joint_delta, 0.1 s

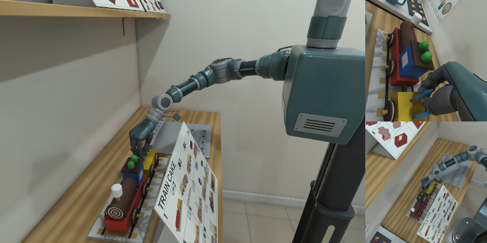R joints 75 32 -99 84 98 -30 -30, 577 34 121, 8 12 -99, 31 94 14, 0, tips 14 40 124, 24 55 125, 7 55 125, -10 41 61, -21 40 56. Torso joints 802. Base. Camera 191 674 615, 29 -86 -43, -94 -33 3

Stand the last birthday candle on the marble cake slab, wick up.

R494501504499504504492500t500502499i500499500m500499500r500500500l500500500 B500500500
